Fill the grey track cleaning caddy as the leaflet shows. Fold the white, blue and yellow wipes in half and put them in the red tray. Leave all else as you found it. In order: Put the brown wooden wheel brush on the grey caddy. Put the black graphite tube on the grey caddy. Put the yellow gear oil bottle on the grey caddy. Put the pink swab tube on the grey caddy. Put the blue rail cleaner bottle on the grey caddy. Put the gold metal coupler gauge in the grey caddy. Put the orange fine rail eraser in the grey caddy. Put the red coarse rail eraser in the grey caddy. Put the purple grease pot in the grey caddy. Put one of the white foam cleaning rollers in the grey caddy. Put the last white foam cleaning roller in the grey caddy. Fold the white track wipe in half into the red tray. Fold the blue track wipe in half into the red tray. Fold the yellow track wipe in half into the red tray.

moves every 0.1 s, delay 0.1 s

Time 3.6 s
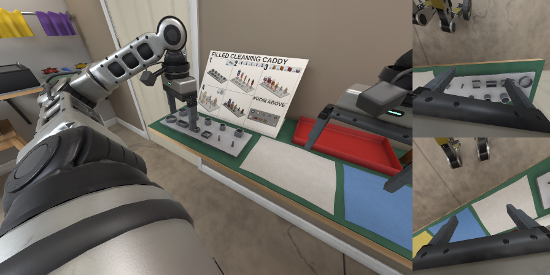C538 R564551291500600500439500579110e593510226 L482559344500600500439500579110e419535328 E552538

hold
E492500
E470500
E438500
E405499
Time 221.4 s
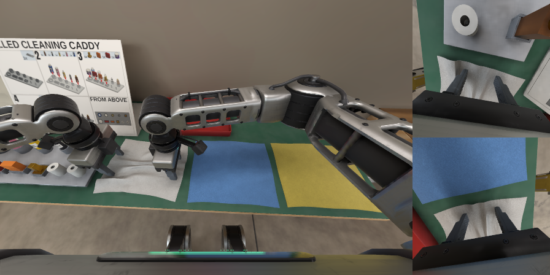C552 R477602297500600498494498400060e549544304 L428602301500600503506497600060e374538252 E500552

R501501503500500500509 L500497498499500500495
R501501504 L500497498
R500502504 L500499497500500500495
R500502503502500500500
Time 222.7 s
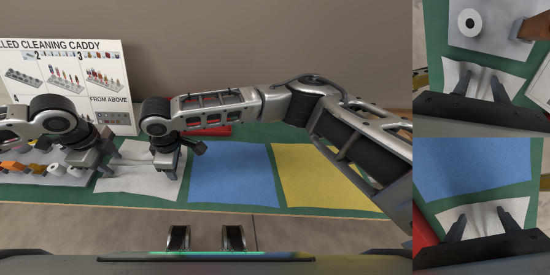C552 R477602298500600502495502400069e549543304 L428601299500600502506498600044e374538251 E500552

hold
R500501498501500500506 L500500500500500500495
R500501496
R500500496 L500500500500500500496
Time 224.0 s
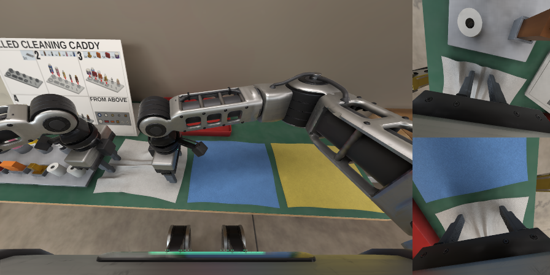C552 R477601297500600502495502400071e549543304 L429601299500600502506498600030e374538252 E500552

hold
R500500500500500500491 L500500500
hold
R500500500500500500491
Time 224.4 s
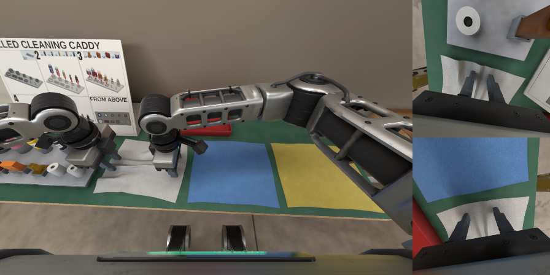C552 R477600298500600501495501400053e549543304 L429600300500600502506498600027e374538252 E500552

hold
R500500500500500500491
hold
R500500500500500500495
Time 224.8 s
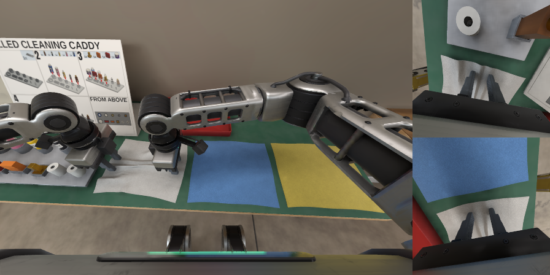C552 R477600298500600501495501400035e549543304 L429600300500600502506498600027e374538252 E500552

hold
hold
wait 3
R500502500 L500502500
R500504500 L500504500
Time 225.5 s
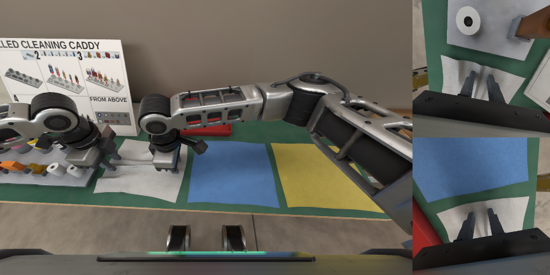C552 R477600298500600501495501400030e549543304 L429600300500600502506498600027e374538252 E500552

R500505500 L500505500
R500505500 L500505500
hold
hold
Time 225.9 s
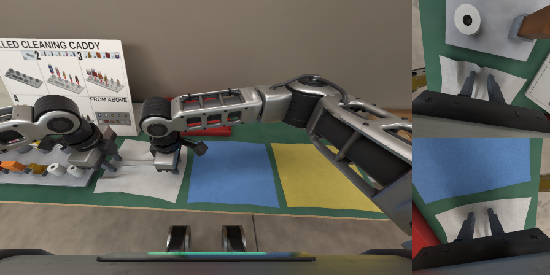C552 R477602298500600501495501400030e549544304 L429602300500600502506498600027e374538252 E500552

R500502501500500500495 L500502501499500500496
R500502502500500500491 L500502502500500500491
R500502504 L500502503
R500502505501500500493 L500502504501500500495
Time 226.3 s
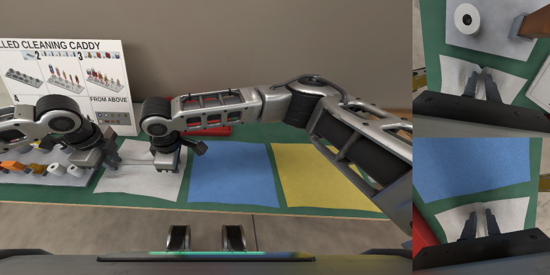C552 R477602298500600501495501400021e549544304 L429602300500600502506498600019e374539253 E500552

R500502505 L500502505
R501502505500500500495 L500502505500500500495
R501502506 L500502505e501498504
R501502505500501499496 L500502506501500500495
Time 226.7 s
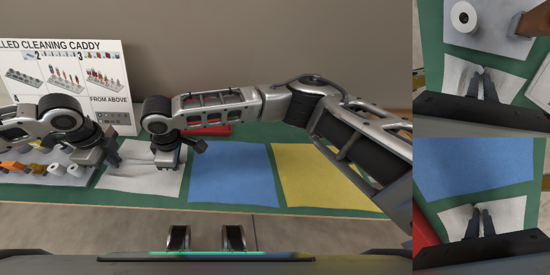C552 R477602299499600501495501400010e549544304 L429602301500600501506499600011e375539254 E500552

R501502506 L499502506
R501502506501500499497 L499502506501500500497
hold
hold
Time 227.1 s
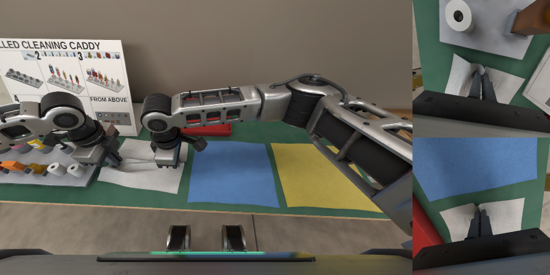C552 R477602301500600501495501400002e549543304 L429602303500600501506499600005e375539255 E500552

hold
L499502503501500500497
hold
R502500502 L499500502500500500500
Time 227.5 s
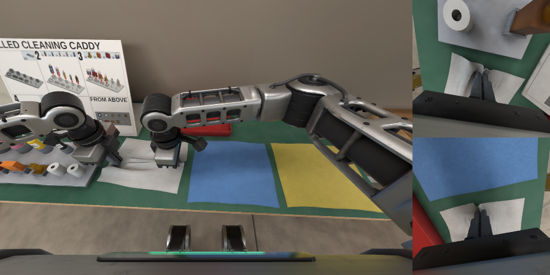C552 R477602301500600502495502400002e549543304 L429602303500600502506498600002e375539255 E500552

R502496502500501500500 L498496501
R502491501499501500500 L498491501500500500497
R502487499 L498486500
R502484498499500499500 L498483499499500501500
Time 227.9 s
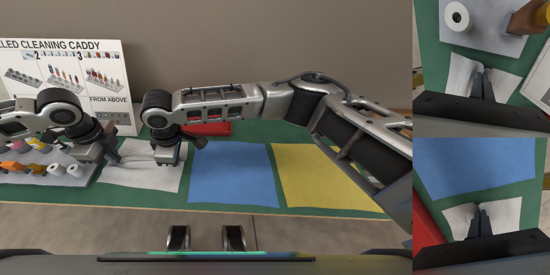C552 R477599301499600501494501400002e550543304 L429599303501600502506498600002e375538255 E500552

R502481498 L498481499
R502478499 L499478500
R502476500 L498476500
R502475500 L498475500
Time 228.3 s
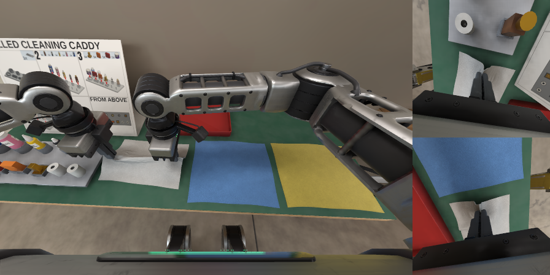C552 R477591300499600500495500400002e550539305 L429591303500600501506499600002e375536255 E500552

R502475500e501483502 L498475500
R502475500 L498475500
R502476500 L498476500
R502478500 L498478500
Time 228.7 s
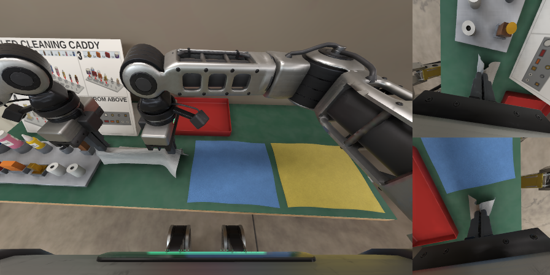C552 R477579300499600500495500400002e550531305 L429579303500600501506499600002e375533255 E500552

R502481500 L499480500
R502483500 L498483500
R502486500 L498486500
R502490500 L498490500
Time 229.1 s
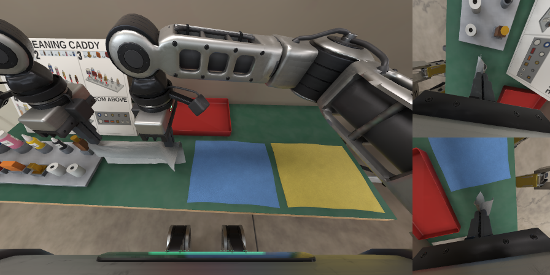C552 R477572300499600500495500400002e549528305 L429572303500600501506499600002e375532256 E500552

hold
hold
hold
hold
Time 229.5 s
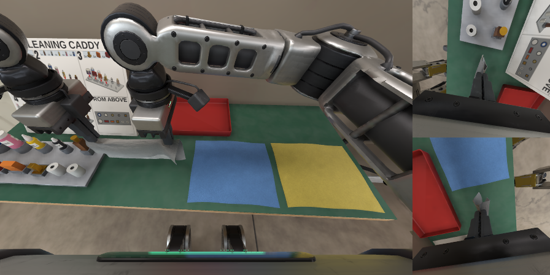C552 R478571300499600500495500400002e549527305 L429571303500600501506499600002e375532257 E500552

hold
hold
hold
hold
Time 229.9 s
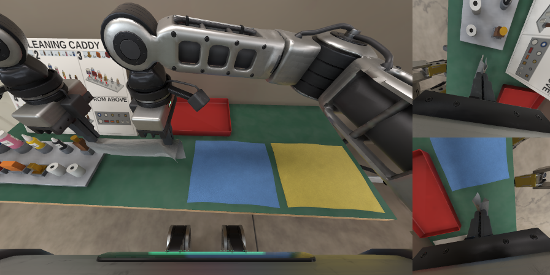C552 R478571300499600500495500400002e549527305 L429571303500600501506499600002e375532257 E500552

hold
hold
hold
hold
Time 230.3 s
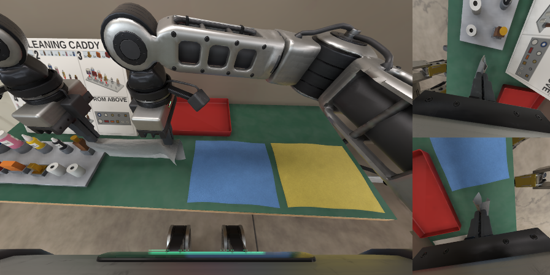C552 R478571300499600500495500400002e549527305 L429571303500600501506499600002e375532257 E500552

hold
hold
hold
hold
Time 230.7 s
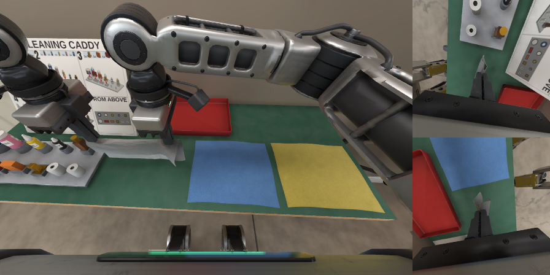C552 R478571300499600500495500400002e549527305 L429571303500600501506499600002e375532257 E500552

hold
hold
hold
hold
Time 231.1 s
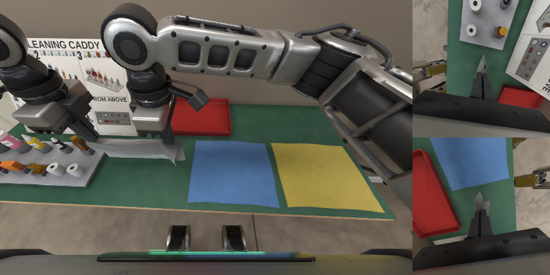C552 R478571300499600500495500400002e549527305 L429571303500600501506499600002e375532257 E500552

hold
hold
hold
hold
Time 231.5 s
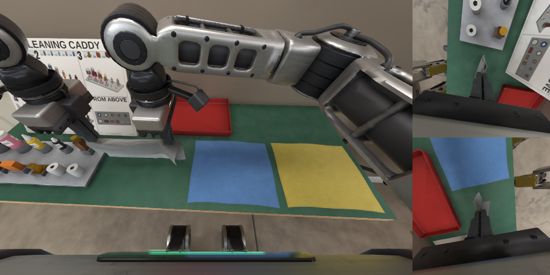C552 R478571300499600500495500400002e549527305 L429571303500600501506499600002e375532257 E500552

hold
hold
R502501505501500499500 L498500505501500501500
R502502510503500499500 L499501510503500501500
R502503514506500499500 L499503514506500500500
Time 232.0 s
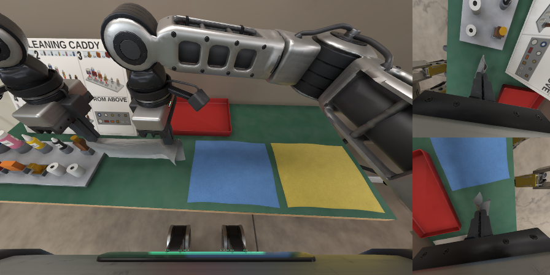C552 R478571301499600501495501400002e549527305 L429571303500600501506499600002e375532257 E500552

R503503516507500499500 L499504515507500500500
R503504518508500499500 L499503517508499500500
R503504521508500499500 L500504520508499500500
R503504521509500498500 L499504521509500500500e500499500
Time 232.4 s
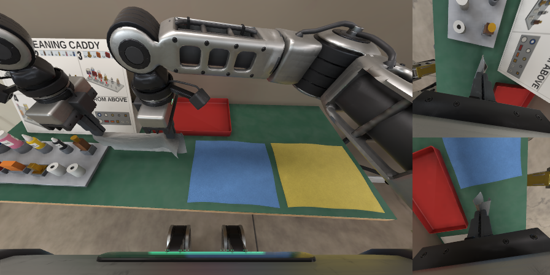C552 R478572307499600510495510401002e550526305 L430572310501599510506490599002e376532258 E500552

R503504521509501498500 L499504521509500501500
R502504521510501499500 L499503521510500501500
R503505520510500499500 L500504519511500500500
R502507513508500499500 L499507512509500500500
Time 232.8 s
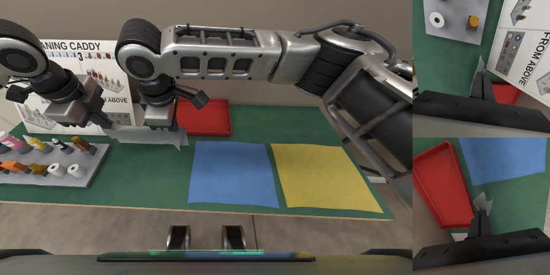C552 R478575316501597523495523403002e550526305 L430575318501597523506477597002e376534259 E500552

R502510504505500499500 L498510503505499500500
R501512495 L498512495
R501512489 L498512489
R501512486 L497511486
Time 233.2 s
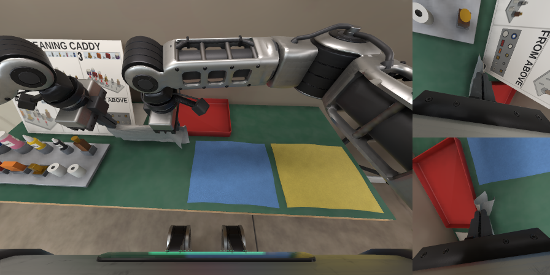C552 R478578318501595530495530405002e550527305 L430578320502595531505469595002e375534256 E500552

R501512485 L497511485
R501512486 L498512485
R501512486 L498512486
R501512486 L497512486
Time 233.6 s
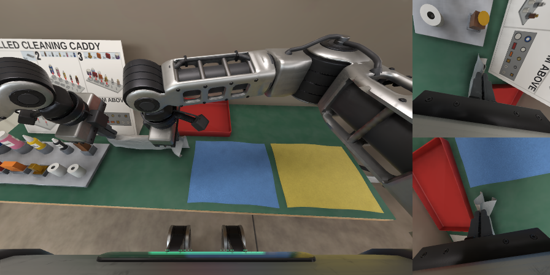C552 R478583312501595530495530405002e549530305 L430583314502595531505469595002e373534251 E500552

R501513486 L497513487
R501514487 L498513487
R501514488 L497513487
R501514488 L497513487
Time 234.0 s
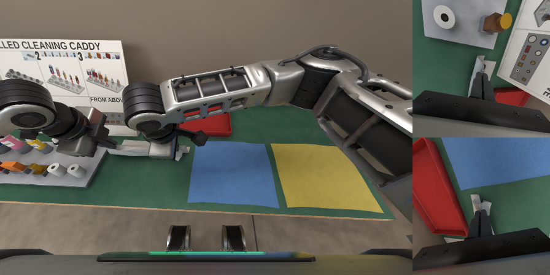C552 R478589306501595530495530405002e548533305 L430589309502595531506469595002e372533247 E500552

R501514487e495504499 L497514488
R501514487 L497514488
R501514488 L498514488
R501513490 L498513489
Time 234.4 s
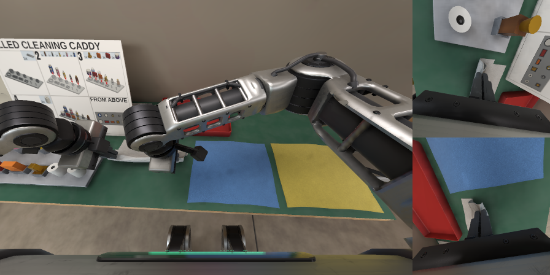C552 R478594301501595530495530405002e546535305 L429594304502595531506469595002e372533243 E500552

R501512491 L498511491
R501510492 L497509493
R501508494 L497507494
R501504497 L498504496
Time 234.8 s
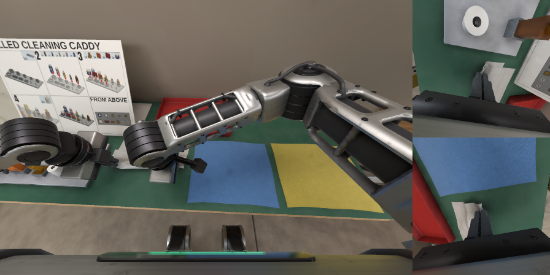C552 R477599297501595530495530405002e544538304 L429599300502595531505469595002e371532240 E500552

hold
hold
R502502500 L498500501
L498500500
R502502499 L498500498496500501500
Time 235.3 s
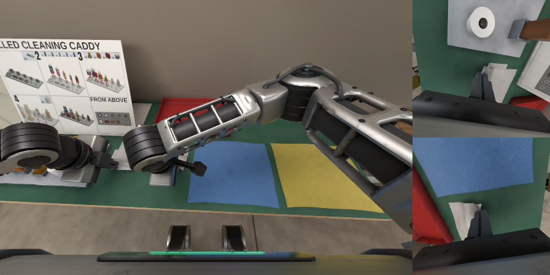C552 R477600296501595530495530405002e544539304 L429600299502595531505469595002e371532240 E500552

R501502497 L498500496491500501500
R501502497 L498500496489500501500
R501501497 L498501496490500502520
L498501496492500502500
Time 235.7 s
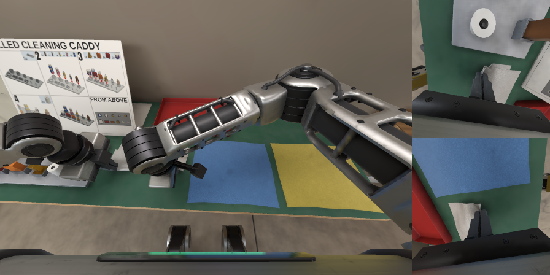C552 R477600295501595530495530405002e543539304 L429601297501598517506483598016e372534244 E500552

L499500496494500501524
R501501500 L499498497495499500500
L500497498494500500508
L500495500493500501500
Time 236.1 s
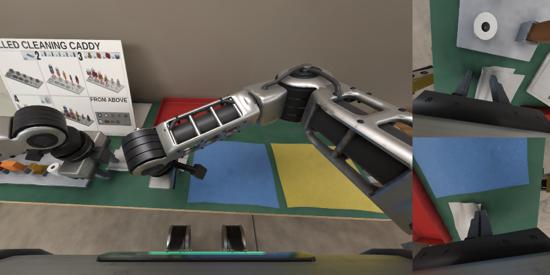C552 R477600295501595530495530405002e543539304 L428600295500599510506490599048e372535245 E500552

L500494501493500501500
L500496501496500500500
L500499502
hold
